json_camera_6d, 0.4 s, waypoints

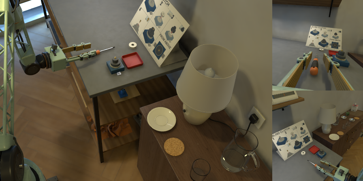R -267 -233 1711, 83 -29 47, 52 69 -51, 54. Camera 1266, 4 -62 -78
{"arm": {"position": [-0.267, -0.233, 1.711], "rotation": [0.177, -0.668, -0.722, 0.523, 0.686, -0.506], "gripper": 0.054}}

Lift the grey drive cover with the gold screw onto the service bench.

{"arm": {"position": [-0.210, -0.256, 1.638], "rotation": [0.575, -0.689, -0.442, 0.471, 0.720, -0.510], "gripper": 0.054}}
